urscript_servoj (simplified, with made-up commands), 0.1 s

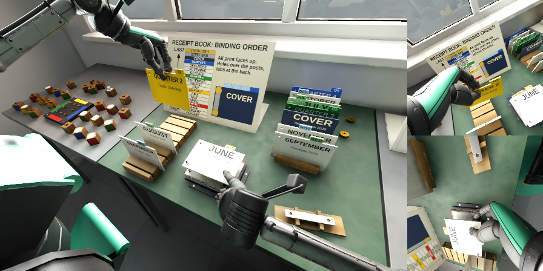R joints 65 6 -90 112 23 -78 -136, 375 210 815, 57 78 -27, -3 -31 -95, 3, tips 16 38 124, 25 57 126, 5 55 125, -10 43 56, -22 42 51. L joints 95 100 -68 104 102 -70 17, 457 460 1011, -4 -29 -96, -99 -12 8, 0, tips 15 -40 124, 24 -52 126, 6 -53 125, -10 -42 56, -22 -42 51. Torso joints 190. Base. Head 38 36. Camera 152 54 1239, 52 50 -70, 60 -79 -12
right: servoj([1.1346, 0.1126, -1.5705, 1.9543, 0.3956, -1.3694, -2.3720])
right: rq_move(247)
right: set_thumb([0.016, 0.038, 0.124])
right: set_index([0.025, 0.057, 0.126])
right: set_middle([0.005, 0.055, 0.125])
right: set_ring([-0.010, 0.043, 0.056])
right: set_little([-0.022, 0.042, 0.051])
left: servoj([1.6507, 1.7458, -1.1904, 1.8104, 1.7793, -1.2173, 0.2962])
left: rq_move(255)
left: set_thumb([0.015, -0.040, 0.124])
left: set_index([0.024, -0.052, 0.126])
left: set_middle([0.006, -0.053, 0.125])
left: set_ring([-0.010, -0.042, 0.056])
left: set_little([-0.022, -0.042, 0.051])
set_torso([0.190])
set_base([0.000, 0.000, 0.0000])
set_head([0.6628, 0.6231])

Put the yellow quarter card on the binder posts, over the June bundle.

right: servoj([1.1351, 0.1163, -1.5708, 1.9573, 0.3948, -1.3685, -2.3725])
right: rq_move(226)
right: set_thumb([0.015, 0.032, 0.124])
right: set_index([0.025, 0.062, 0.126])
right: set_middle([0.005, 0.060, 0.125])
right: set_ring([-0.010, 0.042, 0.057])
right: set_little([-0.022, 0.041, 0.052])
left: servoj([1.6423, 1.6265, -1.1401, 1.8175, 1.7876, -1.3246, 0.4136])
left: set_thumb([0.018, -0.062, 0.115])
left: set_index([0.021, -0.042, 0.120])
left: set_middle([0.005, -0.043, 0.120])
set_base([0.000, 0.000, -0.0001])
